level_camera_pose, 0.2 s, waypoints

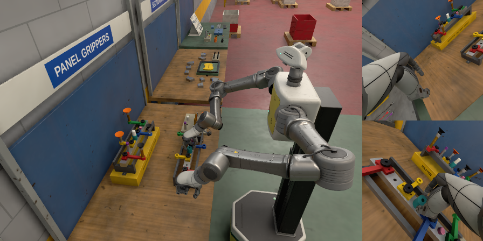R 3 1019 1113, -2 100 0, -99 -2 -13, 13, tips 15 31 134, 16 71 135, 7 49 67, -11 47 60. L -11 801 611, 0 100 0, 93 0 -38, 26, tips 14 -21 134, 16 -80 136, 7 -47 80, -11 -44 71. Base. Camera 1134, -3 58 81, 100 5 0
R501755528498600500401498487013t500500500i500500500m500500500r500500500 L497700403500600500593500462026t500500500i500500500m500500500r500500500 B500500500

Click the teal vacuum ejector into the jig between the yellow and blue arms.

R501756528498600500401498487000t503529489i505471489m500499501r500499500 Li499500500
